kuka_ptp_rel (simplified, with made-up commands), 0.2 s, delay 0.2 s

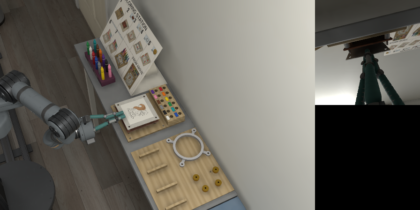R joints 6 58 78 136 66 129 -109, 593 -181 920, 100 0 -3, -2 86 -51, 7. Torso joints 739. Base. Camera 283 -1078 2295, 28 52 -81, 90 -43 4

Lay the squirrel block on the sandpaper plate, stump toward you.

PTP_REL {A1 -0.31, A2 0.05, A3 0.05, A4 -0.08, A5 0.12, A6 0.19, A7 -0.06}
GRIP(0.4)
